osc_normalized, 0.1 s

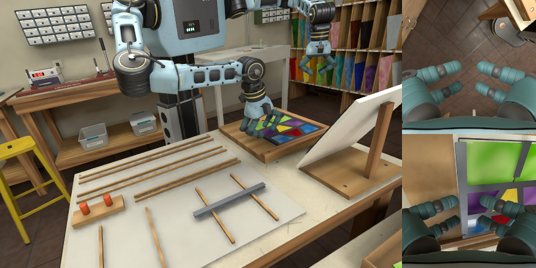R 420 -23 875, 6 22 -97, 24 94 23, 28, tips 19 -22 109, 19 22 109, -19 22 109, -19 -22 109. L 397 333 979, 0 0 -100, -86 -51 0, 20, tips 19 18 109, 19 -18 109, -19 -18 109, -19 18 109. Base. Camera 817 -554 1211, -74 52 -43, 62 77 -13

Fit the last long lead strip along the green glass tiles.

[0.000, 0.000, 0.000, 0.000, 0.000, 0.000, 0.49, 0.000, 0.000, 0.000, 0.000, 0.000, 0.000, 0.000, 0.000, 0.000, 0.000, 0.000, 0.000, 0.000, 0.000, 0.000, 0.000, 0.000, 0.000, 0.64, 0.000, 0.000, 0.000, 0.000, 0.000, 0.000, 0.000, 0.000, 0.000, 0.000, 0.000, 0.000, 0.000, 0.000, 0.000]
